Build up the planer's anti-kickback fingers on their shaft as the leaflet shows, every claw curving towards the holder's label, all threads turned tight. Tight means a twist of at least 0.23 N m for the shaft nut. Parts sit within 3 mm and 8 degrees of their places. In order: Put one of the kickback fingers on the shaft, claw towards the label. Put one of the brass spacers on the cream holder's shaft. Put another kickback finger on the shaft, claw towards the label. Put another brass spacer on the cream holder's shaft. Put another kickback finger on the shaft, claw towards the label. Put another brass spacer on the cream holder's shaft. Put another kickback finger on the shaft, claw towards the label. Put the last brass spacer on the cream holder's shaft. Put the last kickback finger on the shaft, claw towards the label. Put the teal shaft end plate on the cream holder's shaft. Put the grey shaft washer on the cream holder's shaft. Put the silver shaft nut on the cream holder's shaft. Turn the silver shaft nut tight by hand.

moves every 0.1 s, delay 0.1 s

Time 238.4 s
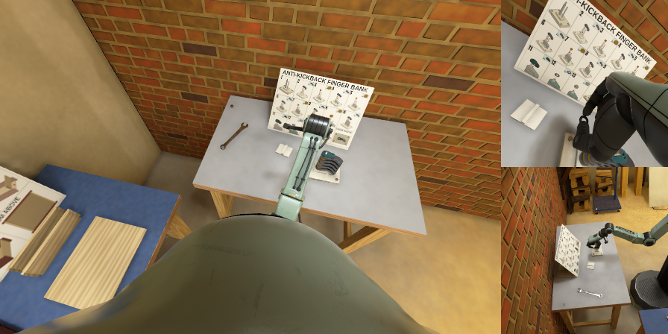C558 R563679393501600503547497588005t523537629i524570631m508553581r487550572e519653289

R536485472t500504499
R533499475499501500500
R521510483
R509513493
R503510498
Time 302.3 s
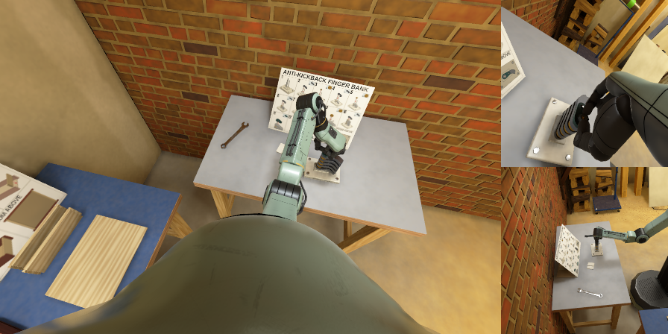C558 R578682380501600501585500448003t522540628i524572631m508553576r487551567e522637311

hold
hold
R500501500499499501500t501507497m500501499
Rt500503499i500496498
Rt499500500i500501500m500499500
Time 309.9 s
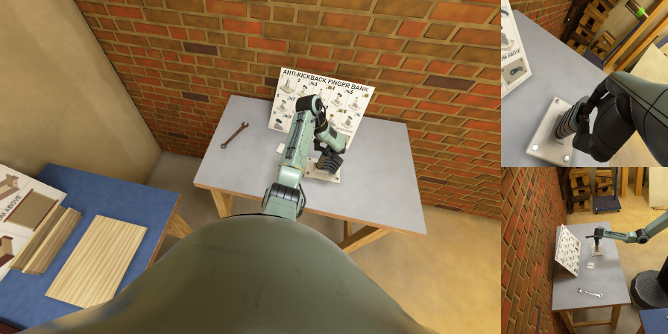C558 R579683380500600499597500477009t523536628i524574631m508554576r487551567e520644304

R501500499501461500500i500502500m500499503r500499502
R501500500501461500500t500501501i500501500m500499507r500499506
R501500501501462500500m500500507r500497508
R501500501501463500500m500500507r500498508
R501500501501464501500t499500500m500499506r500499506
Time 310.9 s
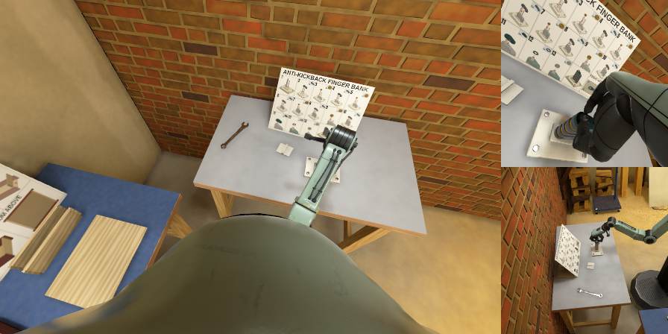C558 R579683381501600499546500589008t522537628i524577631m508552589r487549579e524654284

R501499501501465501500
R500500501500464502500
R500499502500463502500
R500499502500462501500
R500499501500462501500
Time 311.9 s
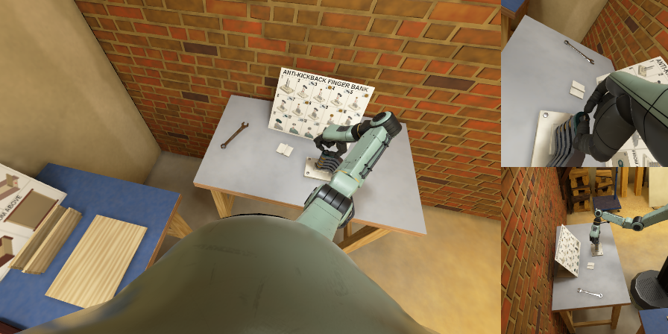C558 R579683382501600500421501562008t522537628i524577631m508552589r487549579e548632301

hold
hold
hold
Rt500499500
Rt500503500i500496500
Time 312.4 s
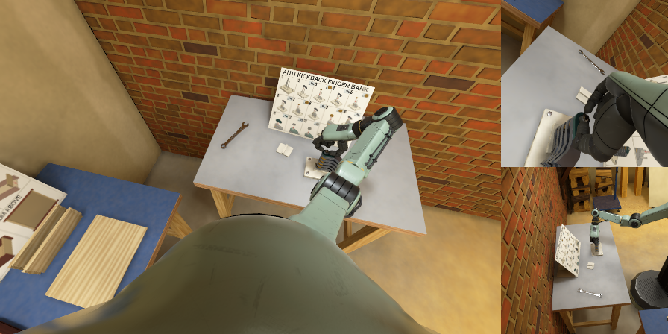C558 R579683382500600500413500550008t522537628i524577631m508552589r487549579e552625306

Rt500504500i500495500
R500499500499503500500i500495500
R500499500500509500500t500498500i501495500
R500500500500519500500t500499499i500498499
R500500499500528500500t501503498i501496497m500500498r500500498
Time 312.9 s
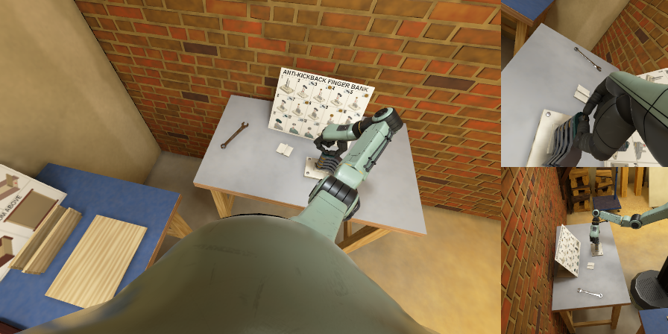C558 R579683382500600500419500558005t522538629i524571631m508552589r487549579e551627304

R501500499500533500500t501509496i501493495m500500496r500500496
R501501499500537500500t502510496i502491495
R501500498500539500500i502490496m500500496r500500497
R500500498500539499500t501509497m500500496r500500497
R499501498500538499500i502489495m500500496r500500497
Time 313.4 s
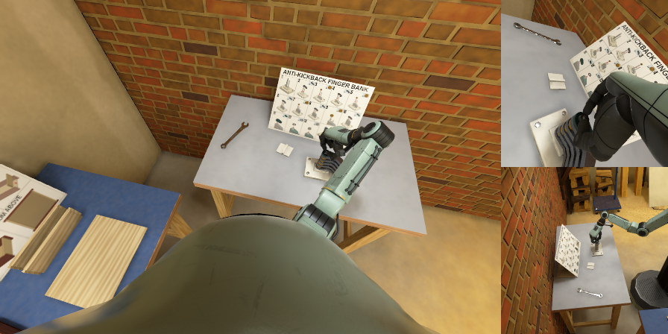C558 R579683381499600499473501596003t523540627i524572631m508552584r487549575e540644292

R499501498500537499500m500500496r500501497
R499502498500536500500m500500496r500501497
R499502499500535500500
R498502499500534499500m500501497r500501497
R498502499500534499500
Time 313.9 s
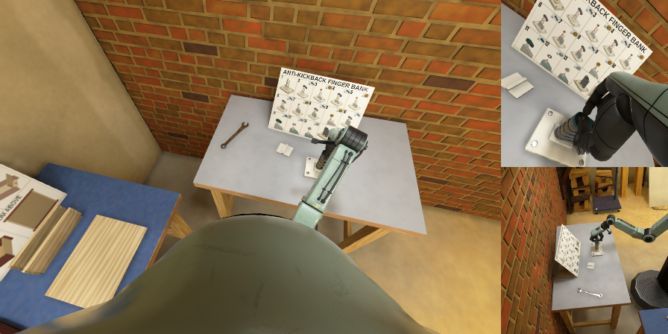C558 R580683381499600500546500589003t523540628i524572631m508553578r487550570e525654284

R498502499499534499500
R498502499499534499500i502489494m500501499r500501499
R498502499499535500500
R498502499499536500500
R498502499499537499500
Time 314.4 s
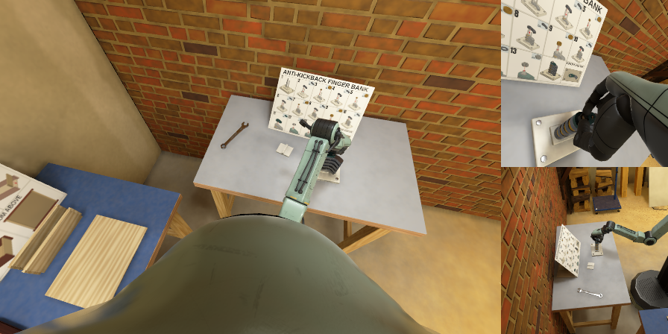C558 R579683380499600500591500541003t523540628i525571631m508554576r487551568e520653289

R498502500499538499500
R498502500499539500500
R498502500499539500500
R498502500498539500500
R498502501498539500500
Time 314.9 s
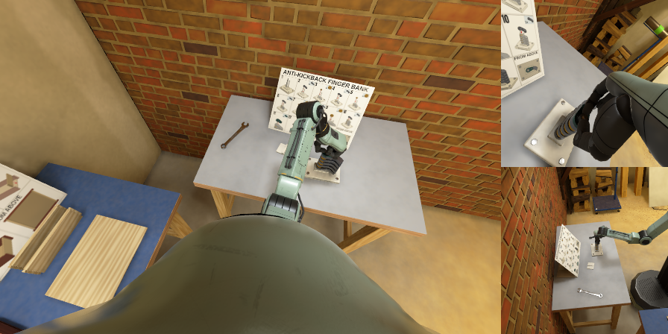C558 R579683380500600501597500476003t523540628i525571631m508554576r487551568e520645302

R498501500499528500500
R499501500
R500501500499502501500
hold
hold
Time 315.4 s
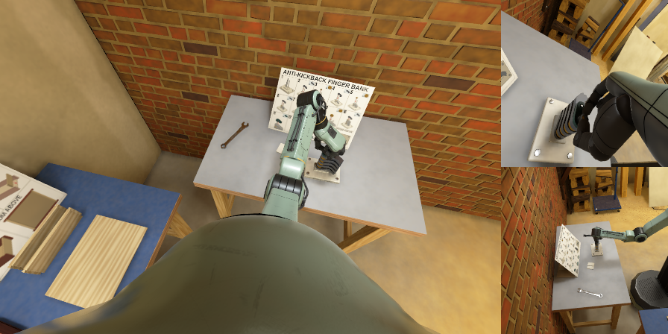C558 R578683380500600500584500446003t523540628i525571631m508554576r487551568e522636312

Rt500507498i501490494
Rt500503499i500495497
R499502500500499500500t500499500i501500500
R499502500500498500500i501501500
R500501500500495500500t500499500
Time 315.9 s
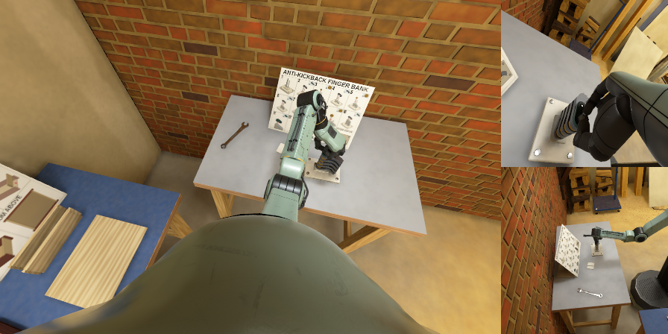C558 R578683380500600500585500447005t523539627i525572631m508554576r487551568e522636312

R500501500500489500500t500499500i500501500
R500501500500477500500t500497500i500502500
R501500500500465500500t500496501i499503500
R501499499500460500500t500498501i499503500
R501500499500460500500t500501500
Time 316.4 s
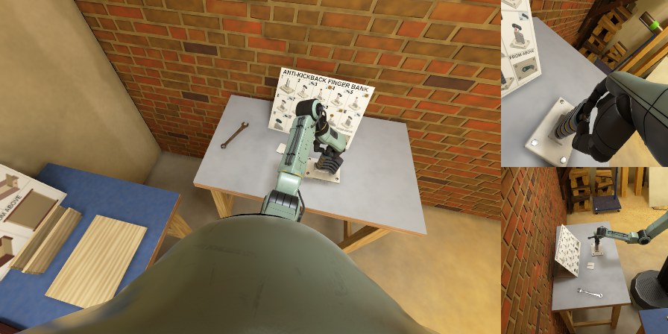C558 R579683380500600499600500494010t523536628i524576631m508554576r487551568e519647300

R501500500501461500500t500501500m500499505r500498505
R501500501501462500500i500500499m500498509r500499506
R501500501501463500500m500498509r500499506
R501500501501464500500t499500500m500500507r500499506
R501500501501465501500m500500505r500499505
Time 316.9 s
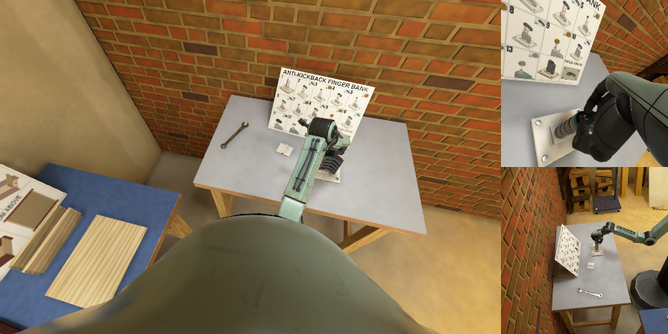C558 R579683380501600499579500561008t523537628i524576630m508552586r487549575e521654286

R501500501501465501500r500499504
R501500501501465501500
R501500501500465501500t500500501
R500500501500465501500r500500501
R500500502501465501500
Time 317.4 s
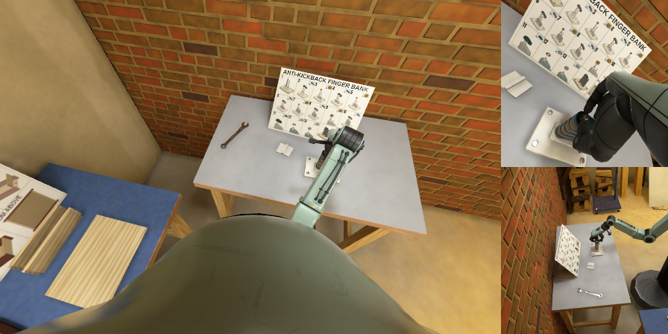C558 R579683381501600499531501595008t522537629i524576630m508552589r487548579e526653284

R500500501501464501500
R500499501500463501500
R500499502500462502500
R500499502500461502500i499500500
R500499501500462501500
